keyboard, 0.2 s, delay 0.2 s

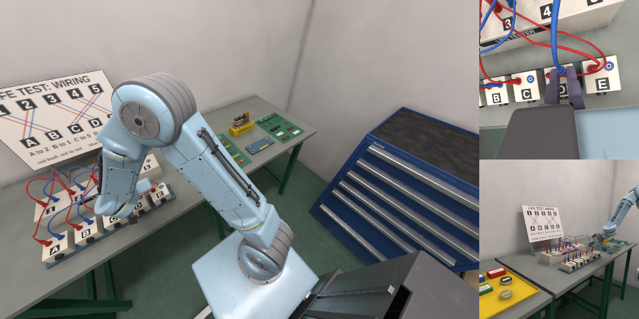R -414 531 318, -43 70 58, 81 1 59, 11. Base. Camera 1497, 0 74 67, 100 0 0

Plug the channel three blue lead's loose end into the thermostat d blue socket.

> f12 s1 x11
